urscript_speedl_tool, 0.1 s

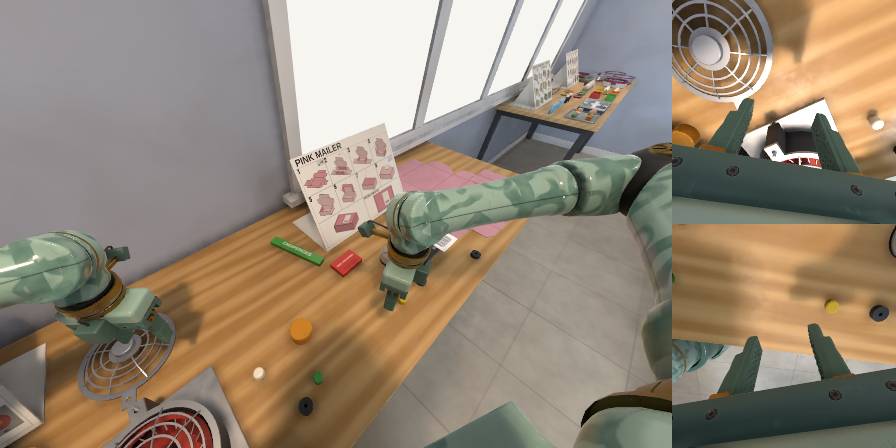R 121 443 272, -1 100 0, 45 1 89, 50. L -348 445 186, 0 100 1, 100 0 3, 62. Base. Camera 1384, 0 67 74, 100 0 0

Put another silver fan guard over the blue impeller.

speedl(in_tool([-0.138, 0.244, 0.003, 0.00, 0.00, -0.11]), a=5) # right
rq_move(140) # right
speedl(in_tool([0.072, -0.155, 0.029, 0.01, -0.01, -1.67]), a=5) # left
rq_move(112) # left
set_base([0.000, 0.000, 0.00])
